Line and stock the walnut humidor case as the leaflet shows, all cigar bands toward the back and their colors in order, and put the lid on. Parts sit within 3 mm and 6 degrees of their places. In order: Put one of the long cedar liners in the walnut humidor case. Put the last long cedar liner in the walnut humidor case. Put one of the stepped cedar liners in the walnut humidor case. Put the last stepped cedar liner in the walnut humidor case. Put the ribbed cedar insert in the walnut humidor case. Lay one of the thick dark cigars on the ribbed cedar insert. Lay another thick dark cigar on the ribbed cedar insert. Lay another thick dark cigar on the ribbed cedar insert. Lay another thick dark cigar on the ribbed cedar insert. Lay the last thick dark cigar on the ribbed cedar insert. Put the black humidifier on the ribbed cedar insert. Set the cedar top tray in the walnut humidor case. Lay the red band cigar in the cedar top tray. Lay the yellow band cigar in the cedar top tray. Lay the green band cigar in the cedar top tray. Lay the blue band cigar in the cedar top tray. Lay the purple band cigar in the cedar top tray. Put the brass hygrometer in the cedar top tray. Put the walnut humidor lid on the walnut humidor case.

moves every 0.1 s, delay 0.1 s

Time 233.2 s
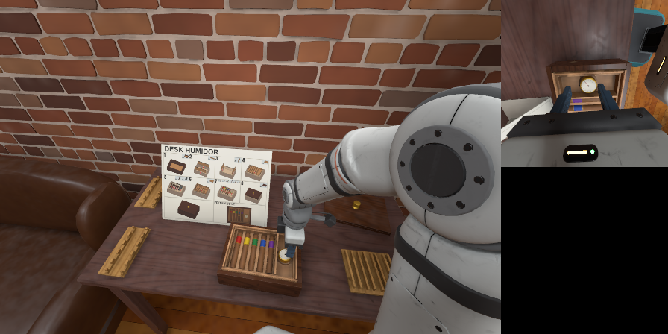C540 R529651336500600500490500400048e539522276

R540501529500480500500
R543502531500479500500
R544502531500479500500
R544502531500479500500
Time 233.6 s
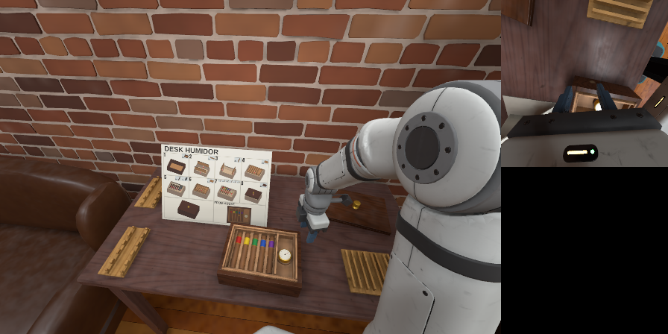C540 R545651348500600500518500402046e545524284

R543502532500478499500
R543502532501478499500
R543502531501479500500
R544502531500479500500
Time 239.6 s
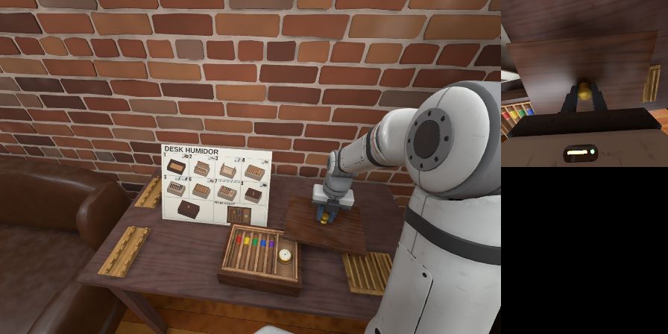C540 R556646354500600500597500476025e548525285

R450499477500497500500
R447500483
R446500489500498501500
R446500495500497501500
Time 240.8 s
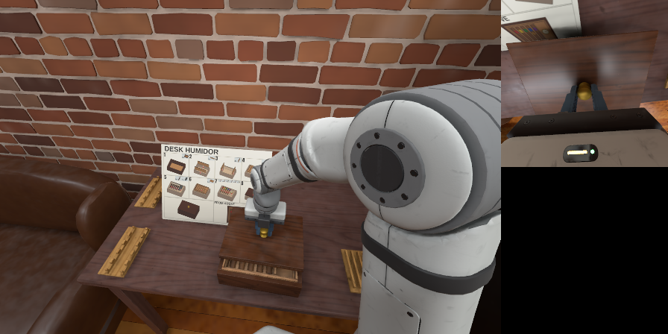C540 R508647344500600500599500484025e532524281

hold
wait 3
R499500493
R498502486
R497502483500499500500
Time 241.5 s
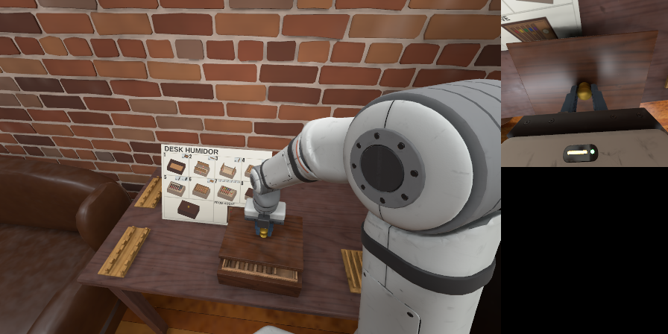C540 R508647343500600500599500484025e532524280

R497502484499499500500
R498503488
R499504492
R499504496
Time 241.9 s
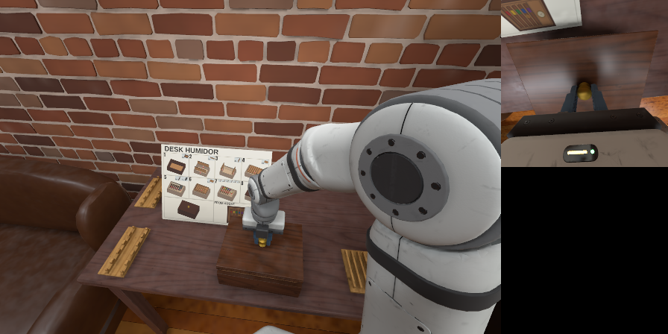C540 R507649336500600499599500484025e532523277

R500505499
R500506500
R500505500
R500502500
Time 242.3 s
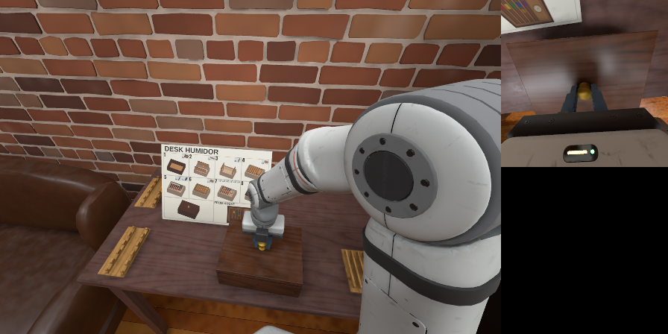C540 R507651335500600499599500484025e531523279

hold
hold
R500500499500499500515
hold
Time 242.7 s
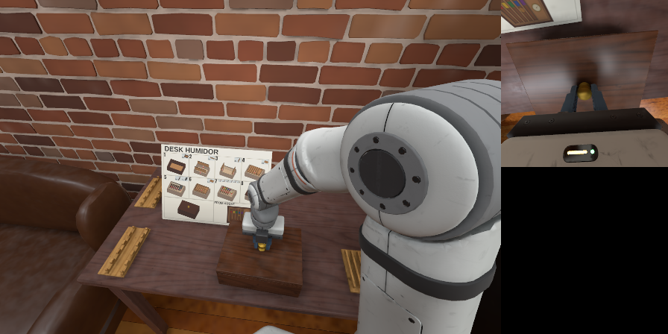C540 R507652336500600499599500485025e531524279

R500500500500500500500
hold
hold
hold
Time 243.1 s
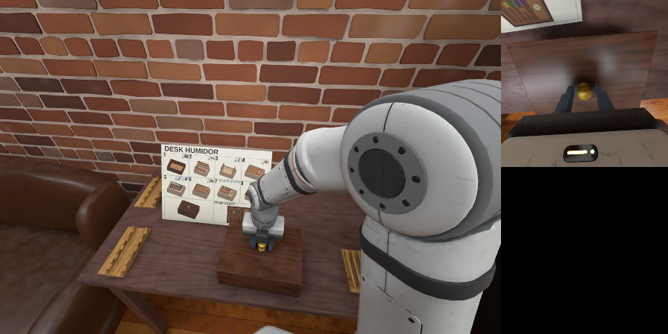C540 R506652336500600499599500485040e531524279

R500489499
R500478499
R500470496
R500466492
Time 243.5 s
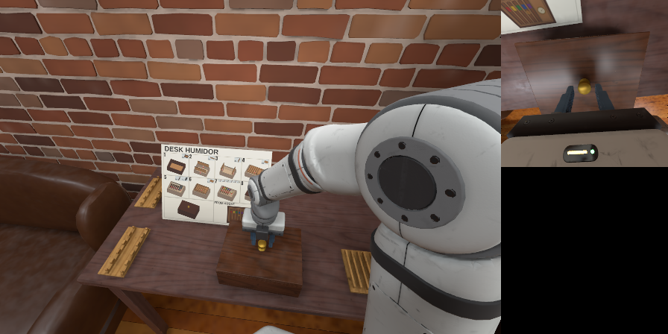C540 R506646335500600499599500485040e532522276

R499464485
R498465478
R497470478
R498476481
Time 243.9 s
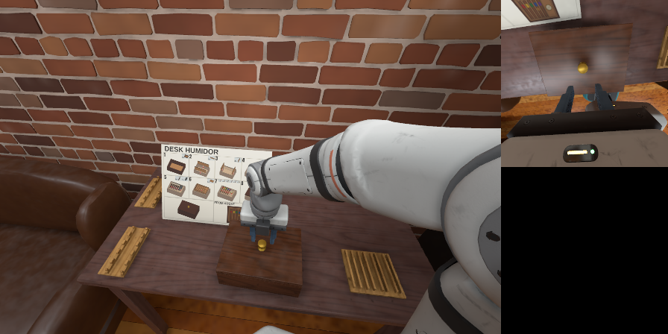C540 R506631328500600500599500485040e538519261

R499484487
R499491493
R499496498
hold
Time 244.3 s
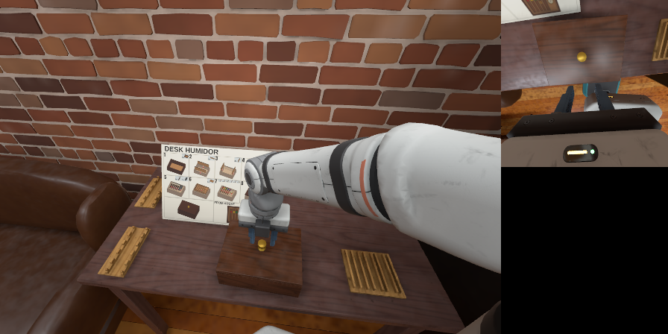C540 R505625323500600500599500485040e542518253

hold
hold
hold
hold
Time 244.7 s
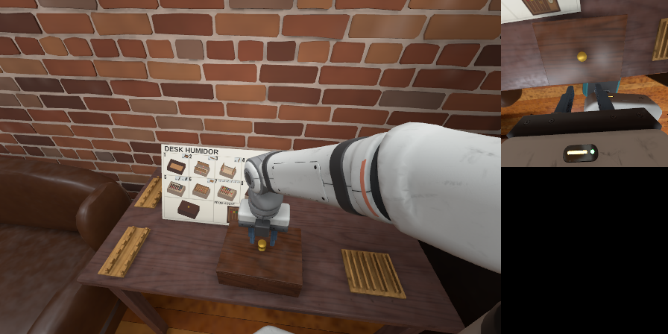C540 R505625323500600499599500485040e542518253

hold
hold
hold
hold
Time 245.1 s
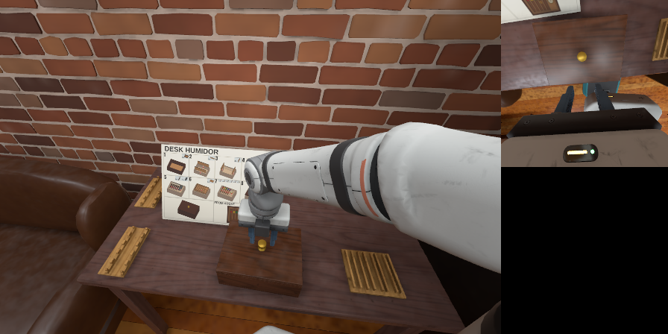C540 R505625323500600499599500485040e542518253

done
